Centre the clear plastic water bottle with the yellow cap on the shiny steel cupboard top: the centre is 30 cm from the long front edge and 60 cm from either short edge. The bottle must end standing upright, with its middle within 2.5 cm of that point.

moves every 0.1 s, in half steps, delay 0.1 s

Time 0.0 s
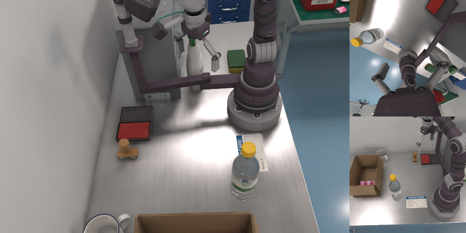C550 R501613384500600500428500570092e540583406

hold
R503502495498498500500
R508506488494494503500
R513510481491488504500
R521514472485484505500
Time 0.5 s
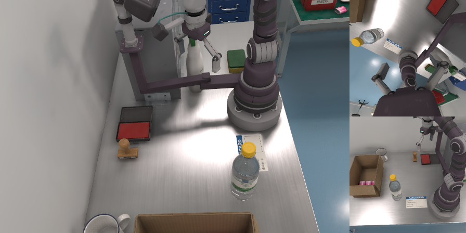C550 R502614383499600498427501568092e540583408

R530516464481478508500
R537518456478474510500
R543520449474470513500
R548524440472466513500
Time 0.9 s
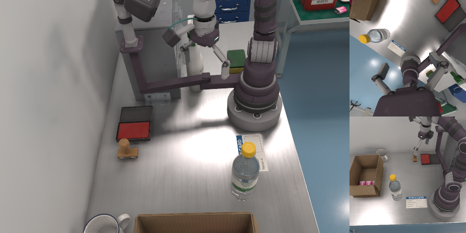C550 R506617377496599487419504558092e542583413

R553526437468464512500e511506547
R555528435468462512500e499508549
R555530435466460513500e490508547
R551530433466460515500e487508537
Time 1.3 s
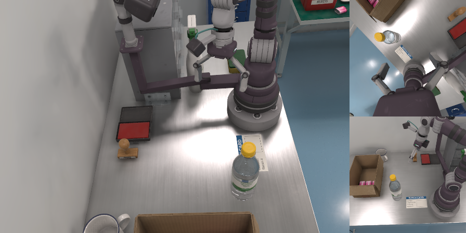C550 R514621367493595470409506540092e544584420

R551532433466460515500
R549534434466460515500
R547538434468460512500
R541540435468460512500
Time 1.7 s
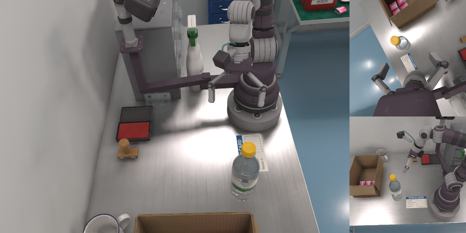C550 R521626357494588453402504520092e542585423

R532540443472466511500
R520534456477472508500
R511524473485482505500
hold
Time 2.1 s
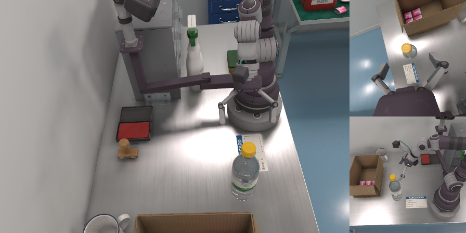C550 R525631349498581442400500504092e541584421

hold
hold
hold
hold
R500516488500500500466
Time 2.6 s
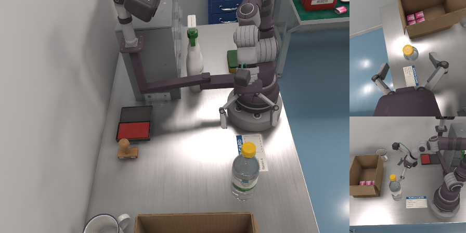C550 R526632348499580440400500502092e541584421

R498530476
R498546466
R495550462
R498546466
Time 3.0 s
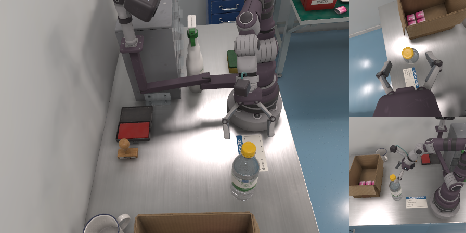C550 R525637344499580440400500502071e541583415

R497536472
R499522482
hold
hold
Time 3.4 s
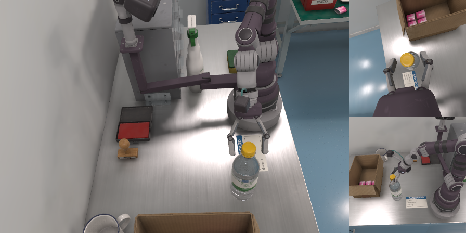C550 R525642341499580440400500502058e541583408

R500502500500500500460
R500502500500500500460
R500500500500500500460
R500500500
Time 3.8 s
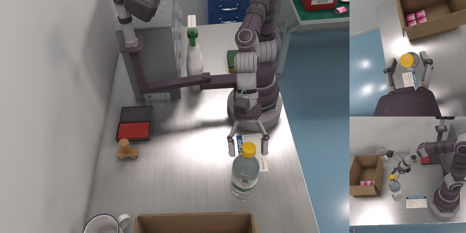C550 R525642341499580440400500502053e541583408

R500500500500500500460
R500500500500500500460
R500500500500500500463
hold
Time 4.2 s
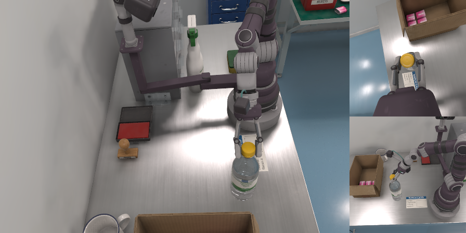C550 R525642341499580440400500502030e541583408

hold
hold
R500498500
R500486500
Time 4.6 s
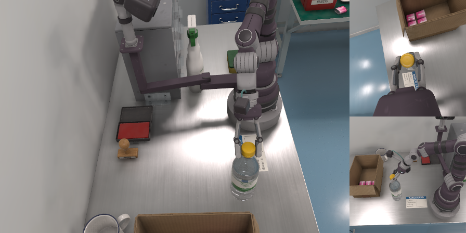C550 R525642341499580440400500502030e541583408

R498472502
R497458505
R494454509
R496460509
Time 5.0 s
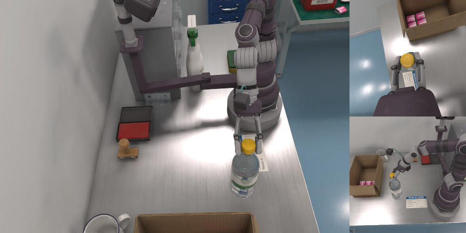C550 R525638341499580440400500502030e541583411

hold
hold
hold
hold
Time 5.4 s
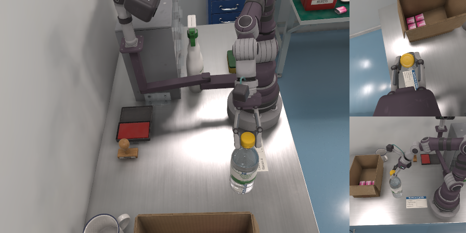C550 R524635342499580440400500502030e541583413

hold
R494498509500504500500
R484498523500510500500
R470496546500520500500
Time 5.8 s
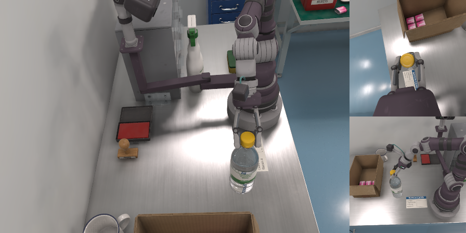C550 R524635343498580440400500504030e541583414

R460496567500528500500
R448496583500536500500
R441496595500542500500
R436498602500544500500
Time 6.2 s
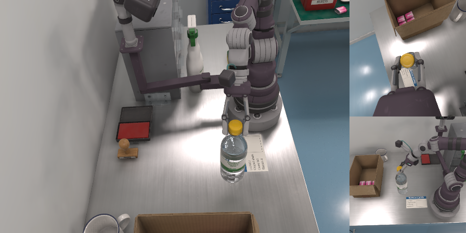C550 R517634354489580441402501520030e542585424

R435498606502546500500
R435500606502546502500
R435502606502548500500
R436506606500546500500
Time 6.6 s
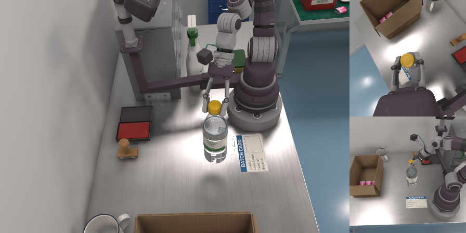C550 R507634370475580445409500542030e546589434

R440512601500544500500
R449522587502538500500
R460530567502530500500
R474536544502520500500
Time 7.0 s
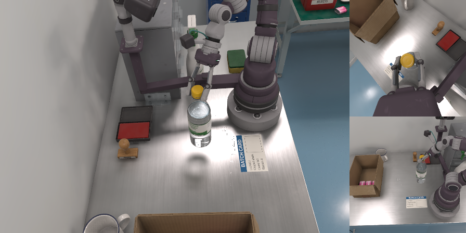C550 R498637383464580452420500560030e550592437

R486534525
R494528511
R497520505
hold
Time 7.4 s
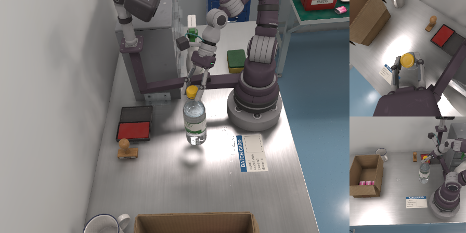C550 R496642386462580454423500564030e550591437

hold
hold
hold
R500498500
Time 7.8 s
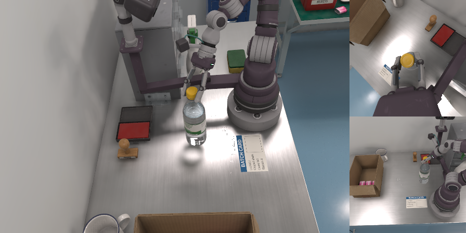C550 R496642386462580454423500564030e550591437

hold
hold
hold
R500500500500500500525
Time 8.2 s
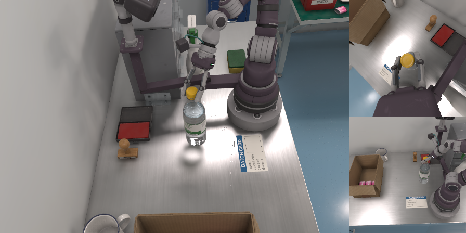C550 R496642386462580454423500564030e550591437

hold
hold
hold
hold
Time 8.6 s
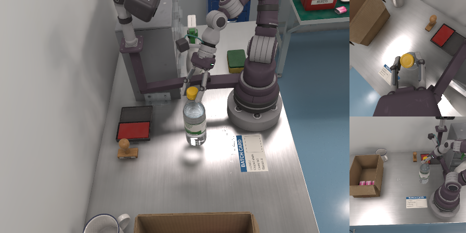C550 R496642386462580454423500564040e550591437

hold
hold
hold
R500500500500500500537
R500490500
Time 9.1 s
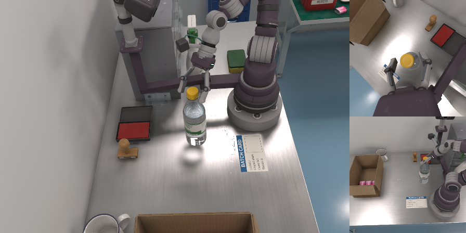C550 R496642386462580454423500564055e550591437

R502478502
R505454507
R511434514
R519420523
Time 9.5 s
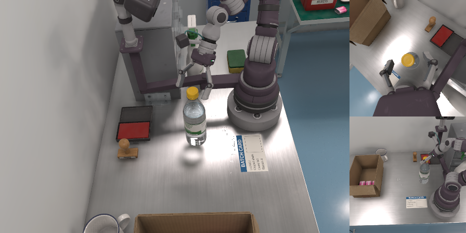C550 R497637387462580454423500564079e552592438

R526416530
R526426532
R526442528
R518462521500500500500
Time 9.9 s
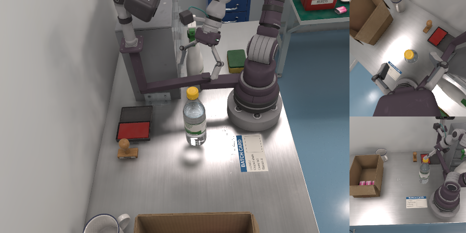C550 R501625392462580454423500564092e558595439

hold
hold
hold
hold
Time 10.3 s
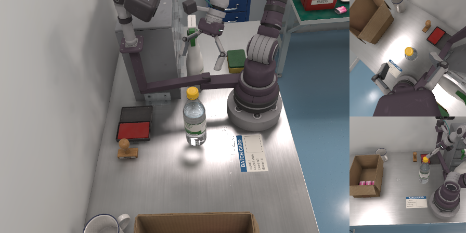C550 R502623393462580454423500564092e559596439

hold
hold
hold
hold
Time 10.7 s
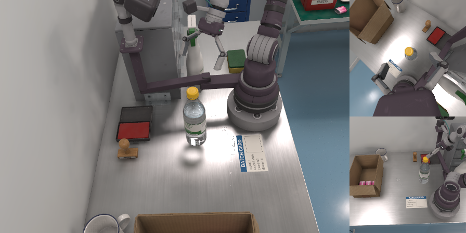C550 R502623393462580454423500564092e559596439

hold
hold
hold
hold
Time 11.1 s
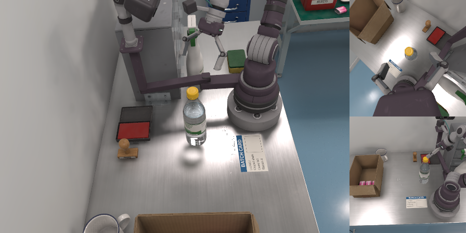C550 R502623393462580454423500564092e559596439

done
